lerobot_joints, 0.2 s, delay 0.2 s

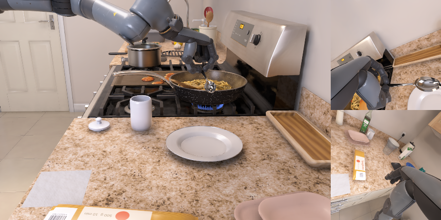R joints 83 47 -62 87 -118 79 -123, 627 -24 1154, 0 0 -100, 100 0 0, 96, tips 17 -13 122, 29 106 123, 6 107 125, -18 107 121. L joints 70 61 -76 57 46 -76 97, 721 553 1101, 12 17 -98, -25 -95 -20, 0, tips 17 -35 108, 24 -51 109, 6 -44 69, -13 -42 61. Torso joints 739. Camera 1201 -97 1302, -64 67 -36, 72 69 0
{"right_j1.pos": 83.4, "right_j2.pos": 47.0, "right_j3.pos": -62.2, "right_j4.pos": 86.5, "right_j5.pos": -118.3, "right_j6.pos": 79.1, "right_j7.pos": -123.1, "right_grip.pos": 100, "right_thumb_x.pos": 16.8, "right_thumb_y.pos": -12.7, "right_thumb_z.pos": 121.9, "right_index_x.pos": 29.1, "right_index_y.pos": 106.0, "right_index_z.pos": 123.5, "right_middle_x.pos": 5.6, "right_middle_y.pos": 107.0, "right_middle_z.pos": 124.6, "right_ring_x.pos": -18.0, "right_ring_y.pos": 106.8, "right_ring_z.pos": 121.1, "left_j1.pos": 70.5, "left_j2.pos": 61.5, "left_j3.pos": -76.1, "left_j4.pos": 57.3, "left_j5.pos": 45.8, "left_j6.pos": -76.0, "left_j7.pos": 97.1, "left_grip.pos": 0, "left_thumb_x.pos": 16.7, "left_thumb_y.pos": -35.2, "left_thumb_z.pos": 108.0, "left_index_x.pos": 24.3, "left_index_y.pos": -51.2, "left_index_z.pos": 109.0, "left_middle_x.pos": 5.6, "left_middle_y.pos": -44.3, "left_middle_z.pos": 69.2, "left_ring_x.pos": -13.3, "left_ring_y.pos": -41.6, "left_ring_z.pos": 61.2, "t1.pos": 739.0}

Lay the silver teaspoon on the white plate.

{"right_j1.pos": 83.4, "right_j2.pos": 47.1, "right_j3.pos": -62.2, "right_j4.pos": 86.7, "right_j5.pos": -118.3, "right_j6.pos": 79.1, "right_j7.pos": -123.1, "right_grip.pos": 100, "right_thumb_x.pos": 16.8, "right_thumb_y.pos": -12.7, "right_thumb_z.pos": 121.9, "right_index_x.pos": 29.1, "right_index_y.pos": 105.9, "right_index_z.pos": 123.5, "right_middle_x.pos": 5.6, "right_middle_y.pos": 107.0, "right_middle_z.pos": 124.6, "right_ring_x.pos": -18.0, "right_ring_y.pos": 106.8, "right_ring_z.pos": 121.1, "left_j1.pos": 63.8, "left_j2.pos": 53.0, "left_j3.pos": -75.3, "left_j4.pos": 49.9, "left_j5.pos": 42.5, "left_j6.pos": -66.7, "left_j7.pos": 106.1, "left_grip.pos": 0, "left_thumb_x.pos": 18.8, "left_thumb_y.pos": -41.0, "left_thumb_z.pos": 104.9, "left_index_x.pos": 24.3, "left_index_y.pos": -47.8, "left_index_z.pos": 107.2, "left_middle_x.pos": 5.6, "left_middle_y.pos": -44.3, "left_middle_z.pos": 68.9, "left_ring_x.pos": -13.2, "left_ring_y.pos": -41.6, "left_ring_z.pos": 61.2, "t1.pos": 739.1}
